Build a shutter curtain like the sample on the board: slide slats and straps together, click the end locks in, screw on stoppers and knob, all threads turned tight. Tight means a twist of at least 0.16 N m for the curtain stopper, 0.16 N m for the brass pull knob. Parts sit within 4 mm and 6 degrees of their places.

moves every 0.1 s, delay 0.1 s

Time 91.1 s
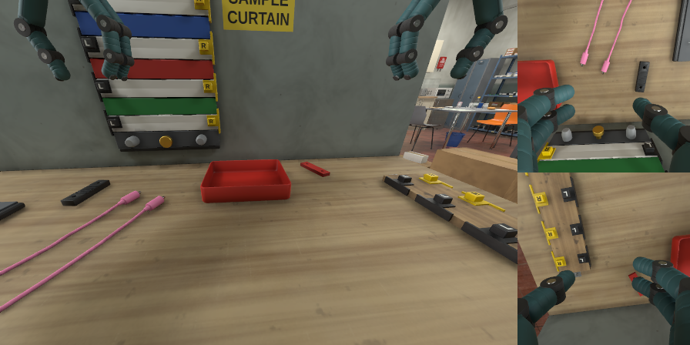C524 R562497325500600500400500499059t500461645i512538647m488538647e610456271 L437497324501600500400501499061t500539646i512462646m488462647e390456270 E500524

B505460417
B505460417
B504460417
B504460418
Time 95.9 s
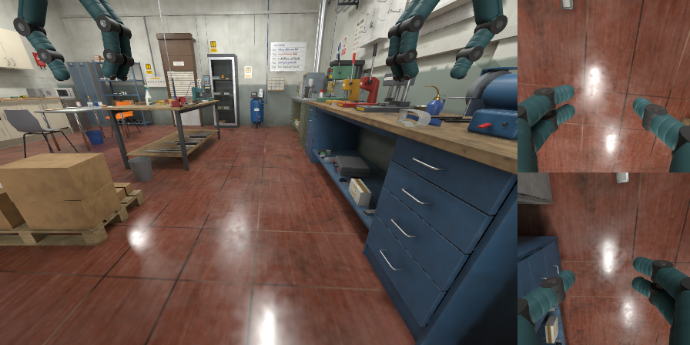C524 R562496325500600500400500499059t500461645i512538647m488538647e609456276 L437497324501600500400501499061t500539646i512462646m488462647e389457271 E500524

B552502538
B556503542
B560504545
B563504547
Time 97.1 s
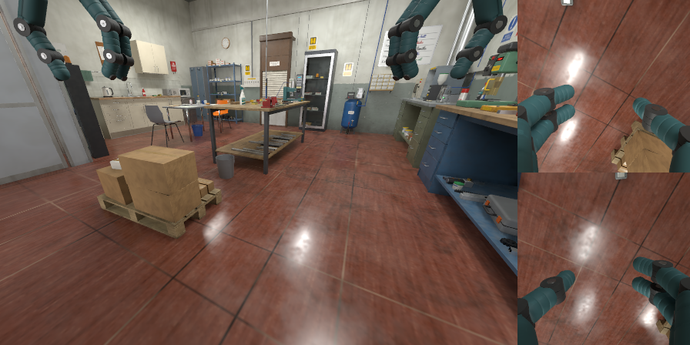C524 R562497325500600500400500499059t500461645i512538647m488538647e608456278 L437497324501600500400501499061t500539646i512462646m488462647e388456271 E500524

B568504551
B566504550
B564504548
B561503545
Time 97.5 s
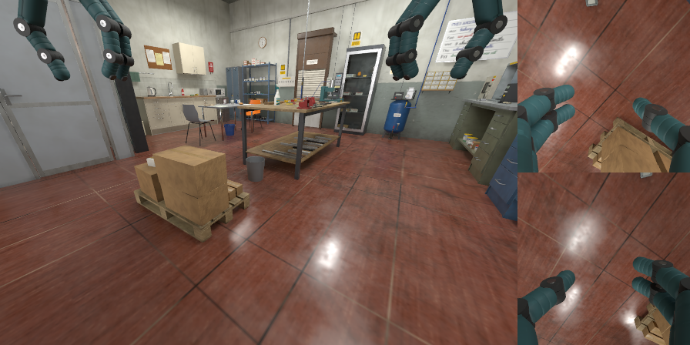C524 R562497325500600500400500499059t500461645i512538647m488538647e610456271 L437497324501600500400501499061t500539646i512462646m488462647e390456270 E500524

B556503542
B552503539
B548502536
B543502532
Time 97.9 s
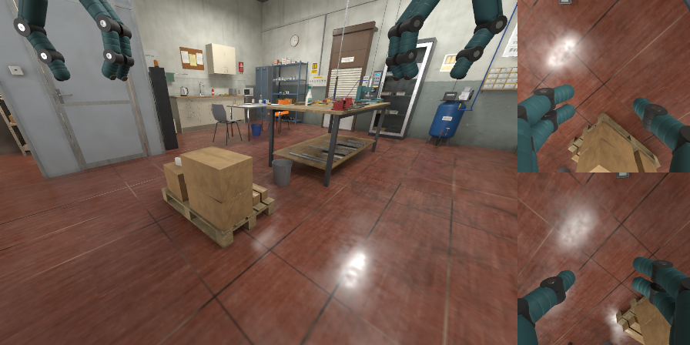C524 R562497325500600500400500499059t500461645i512538647m488538647e610456271 L437497324501600500400501499061t500539646i512462646m488462647e390456270 E500524

B538502528
B532501524
B526501520
B520501515
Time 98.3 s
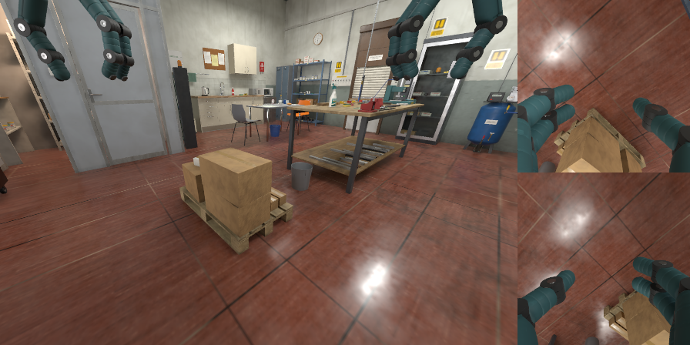C524 R562497325500600500400500499059t500461645i512538647m488538647e609456273 L437497324501600500400501499061t500539646i512462646m488462647e389456270 E500524

B514500510
B507500506
hold
hold
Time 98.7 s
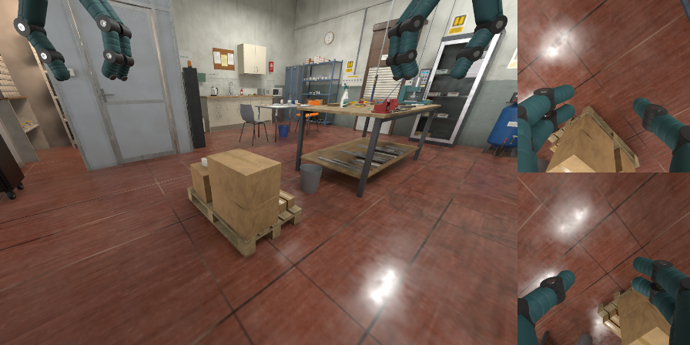C524 R562497325500600500400500499059t500461645i512538647m488538647e610456271 L437497324501600500400501499061t500539646i512462646m488462647e390456269 E500524

hold
hold
hold
hold
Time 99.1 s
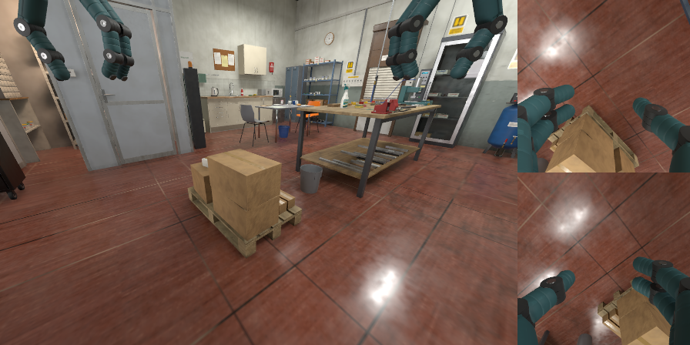C524 R562497325500600500400500499059t500461645i512538647m488538647e610456271 L437497324501600500400501499061t500539646i512462646m488462647e390456270 E500524

B505500503
B512500507
B519501510
B525501513
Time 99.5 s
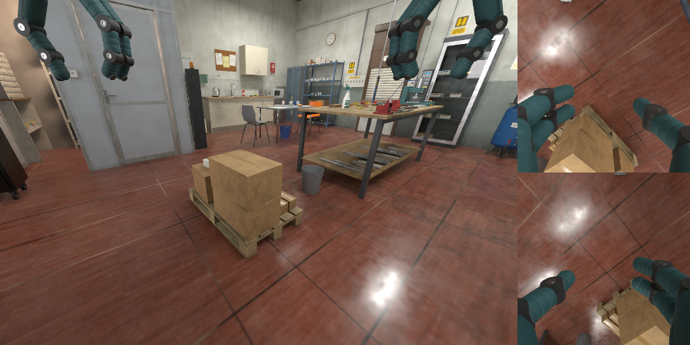C524 R562497325500600500400500499059t500461645i512538647m488538647e610456272 L437497324501600500400501499061t500539646i512462646m488462647e390457270 E500524

B531501517
B537501520
B542502523
B548502525
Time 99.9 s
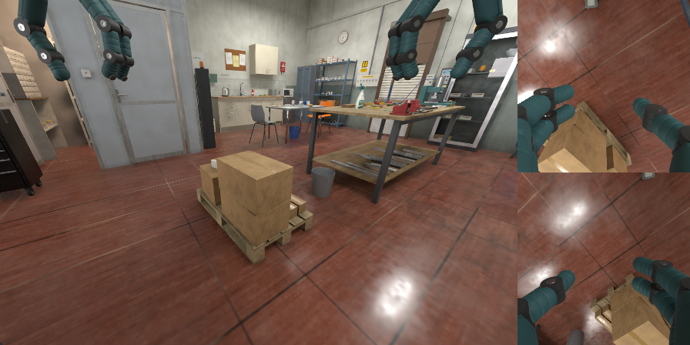C524 R562497325500600500400500499059t500461645i512538647m488538647e610456272 L437497324501600500400501499061t500539646i512462646m488462647e390457270 E500524

B552502528
B556503530
B560503533
B564503534
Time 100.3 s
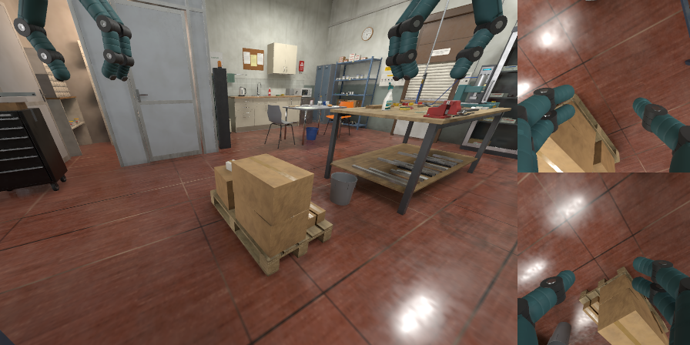C524 R562497325500600500400500499059t500461645i512538647m488538647e609456276 L437497324501600500400501499061t500539646i512462646m488462647e389457272 E500524

B566503536
B568504537
B570504538
B571504538
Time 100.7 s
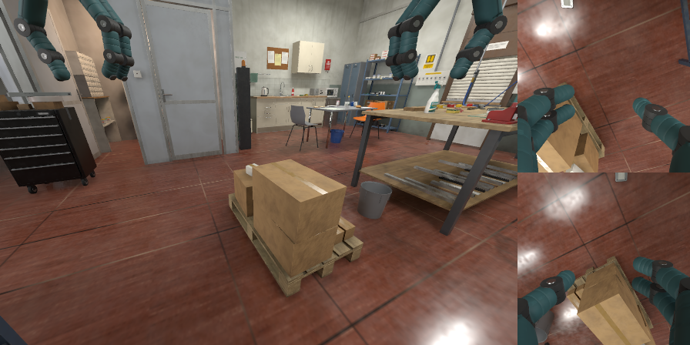C524 R562497325500600500400500499059t500461645i512538647m488538647e610456271 L437497324501600500400501499061t500539646i512462646m488462647e390456270 E500524

B571504538
B571504538
B571504539
B569504538
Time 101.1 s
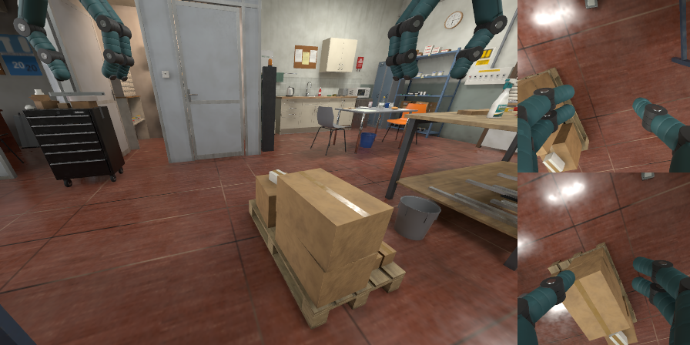C524 R562497325500600500400500499059t500461645i512538647m488538647e610456271 L437497324501600500400501499061t500539646i512462646m488462647e390456270 E500524

B567503536
B565503535
B562503534
B558503532
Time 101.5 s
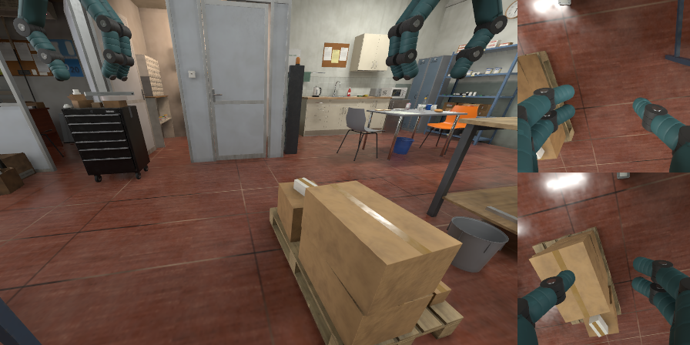C524 R562497325500600500400500499059t500461645i512538647m488538647e610456271 L437497324501600500400501499061t500539646i512462646m488462647e390456270 E500524

B554502529
B550502527
B545502524
B540502521
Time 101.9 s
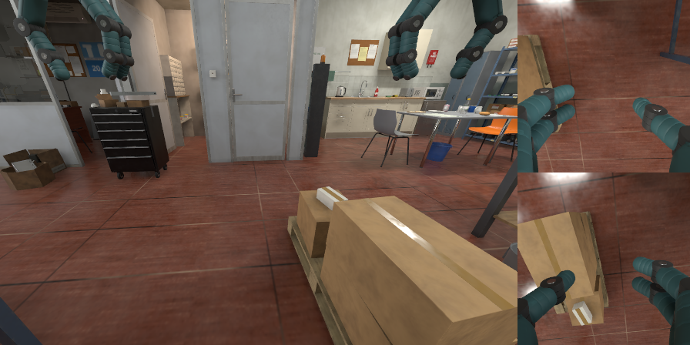C524 R562497325500600500400500499059t500461645i512538647m488538647e610456271 L437497324501600500400501499061t500539646i512462646m488462647e390456269 E500524

B534501518
B528501515
B522501512
B516500509
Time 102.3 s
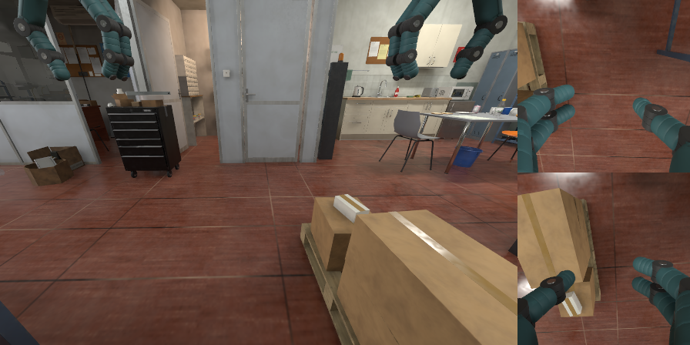C524 R562497325500600500400500499059t500461645i512538647m488538647e610456273 L437497324501600500400501499061t500539646i512462646m488462647e389456270 E500524

B509500505
hold
B502500501
B505499503
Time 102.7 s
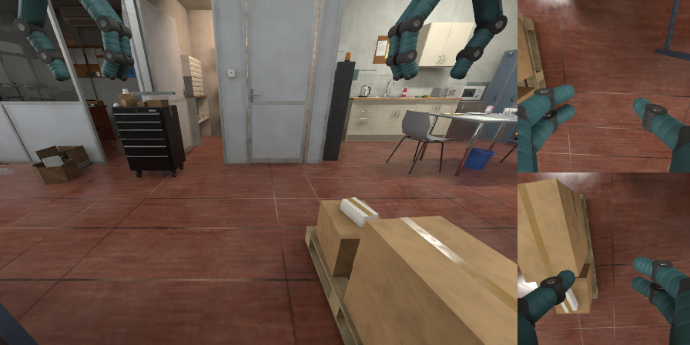C524 R562497325500600500400500499059t500461645i512538647m488538647e610456271 L437497324501600500400501499061t500539646i512462646m488462647e390456270 E500524

B509499506
B513499508
B517498510
B520498512
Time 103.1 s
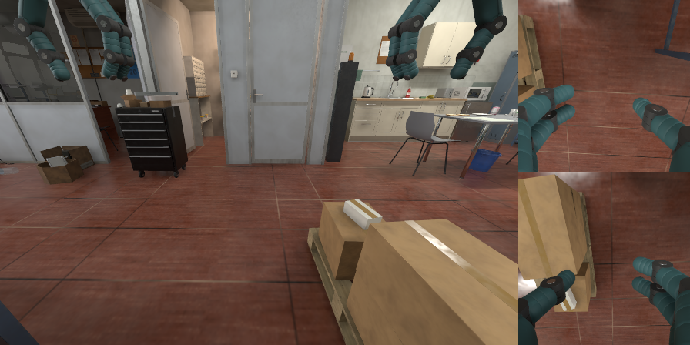C524 R562497325500600500400500499059t500461645i512538647m488538647e610456271 L437497324501600500400501499061t500539646i512462646m488462647e390457270 E500524

B523498514
B526498516
B529497518
B533497520
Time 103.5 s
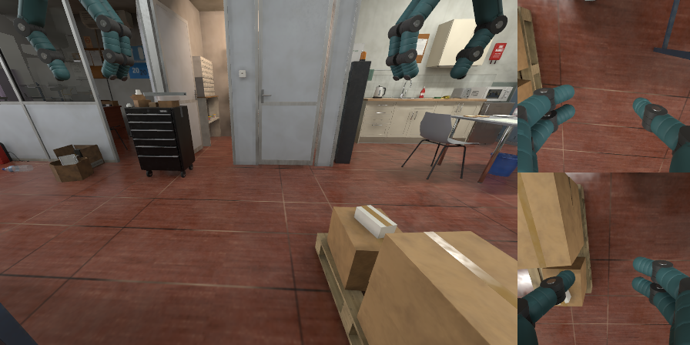C524 R562497325500600500400500499059t500461645i512538647m488538647e610456274 L437497324501600500400501499061t500539646i512462646m488462647e389457271 E500524

B536497521
B538497523
B541497525
B545496527
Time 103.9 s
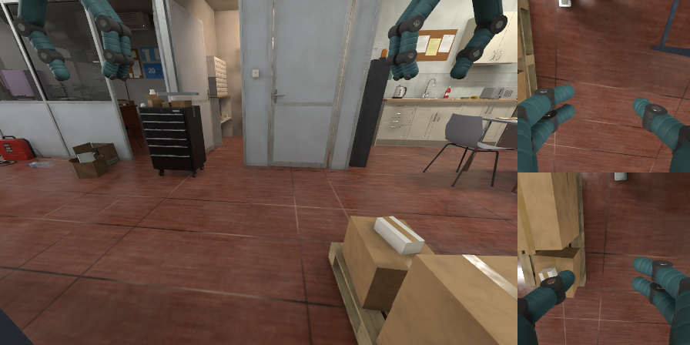C524 R562497325500600500400500499059t500461645i512538647m488538647e610456272 L437497324501600500400501499061t500539646i512462646m488462647e390457270 E500524

B547496529
B550496531
B552496532
B555496533
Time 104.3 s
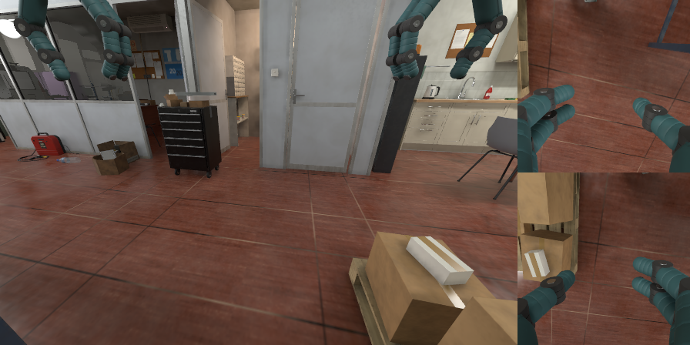C524 R562497325500600500400500499059t500461645i512538647m488538647e609456276 L437497324501600500400501499061t500539646i512462646m488462647e389457271 E500524

B557496535
B560496536
B561496537
B563495538
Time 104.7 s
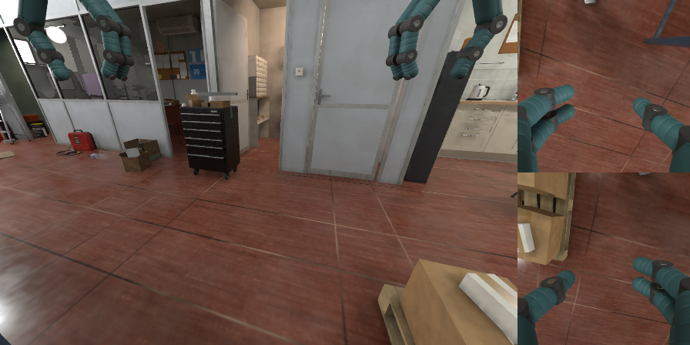C524 R562497325500600500400500499059t500461645i512538647m488538647e609456276 L437497324501600500400501499061t500539646i512462646m488462647e389457272 E500524

B565495540
B567496541
B568496542
B570495543
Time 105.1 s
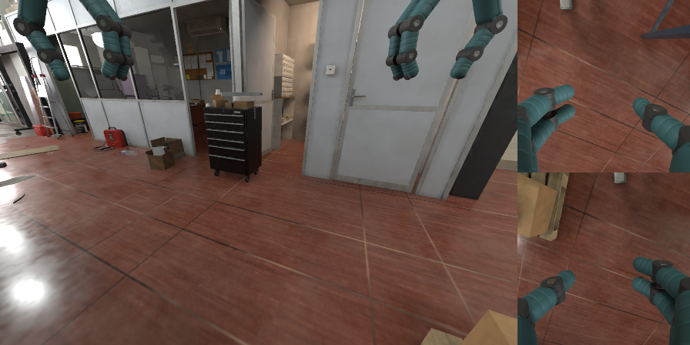C524 R562497325500600500400500499059t500461645i512538647m488538647e609456277 L437497324501600500400501499061t500539646i512462646m488462647e389457272 E500524

B572495543
B572495543
B573495544
B574495545
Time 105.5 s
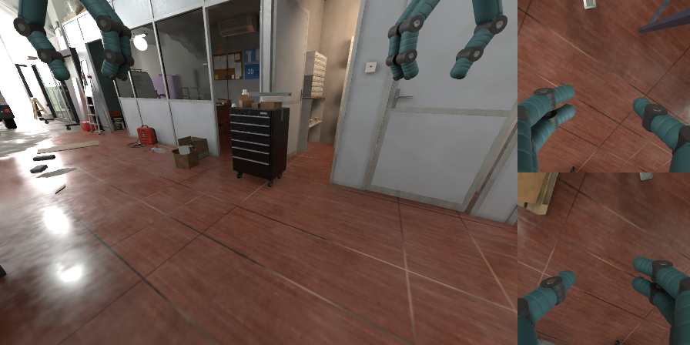C524 R562497325500600500400500499059t500461645i512538647m488538647e610456271 L437497324501600500400501499061t500539646i512462646m488462647e390457270 E500524

B574496545
B575496546
B575495546
B575495546
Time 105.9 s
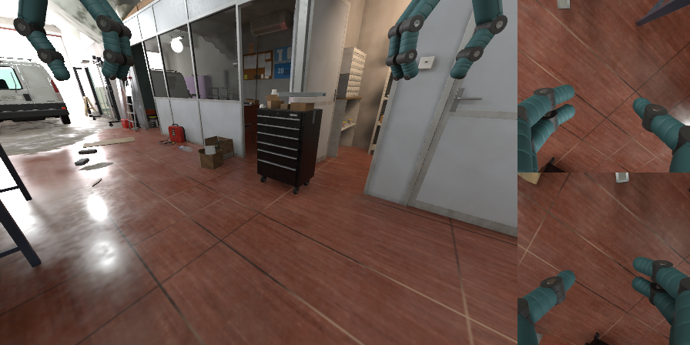C524 R562497325500600500400500499059t500461645i512538647m488538647e610456271 L437497324501600500400501499061t500539646i512462646m488462647e390456270 E500524

B575495545
B575495545
B574495545
B574496546
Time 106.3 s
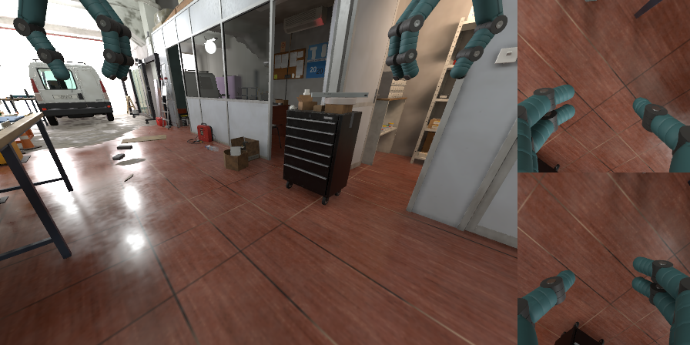C524 R562497325500600500400500499059t500461645i512538647m488538647e609456277 L437497324501600500400501499061t500539646i512462646m488462647e389456272 E500524

B573496545
B572495544
B571495543
B571495543
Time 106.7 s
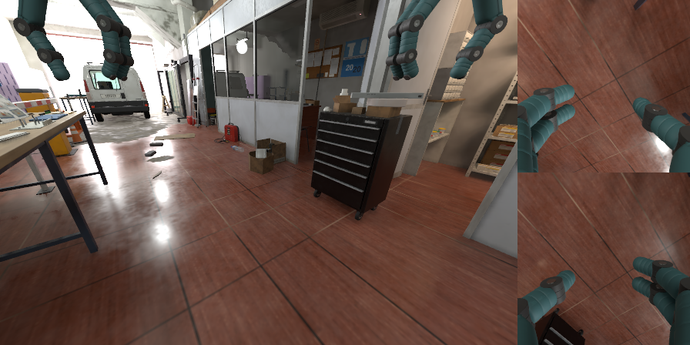C524 R562497325500600500400500499059t500461645i512538647m488538647e610456271 L437497324501600500400501499061t500539646i512462646m488462647e390457270 E500524

B569495542
B567495540
B565496540
B564496539
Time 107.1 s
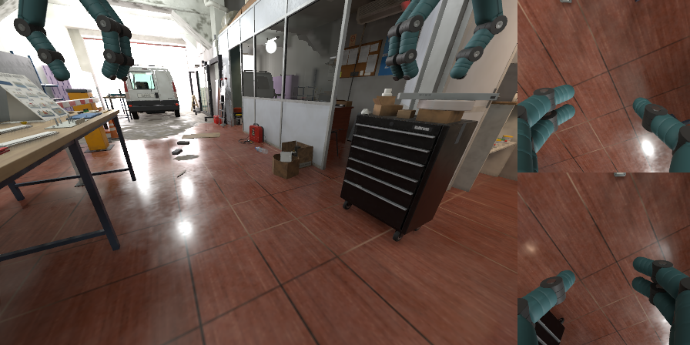C524 R562497325500600500400500499059t500461645i512538647m488538647e610456271 L437497324501600500400501499061t500539646i512462646m488462647e390456270 E500524

B562496538
B560495536
B558495535
B555496534
